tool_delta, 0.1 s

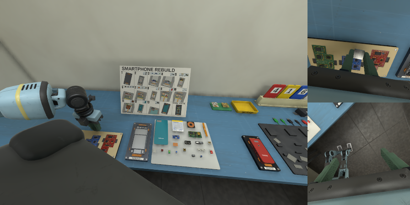R 459 238 -44, 0 100 0, 88 0 -48, 110. L -301 492 335, 0 100 0, 98 0 -20, 25. Base. Head 29 43. Camera 1380, 0 68 73, 100 0 0

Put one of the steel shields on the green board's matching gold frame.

R500501500500500500500 L500501500500500500497 B488522524
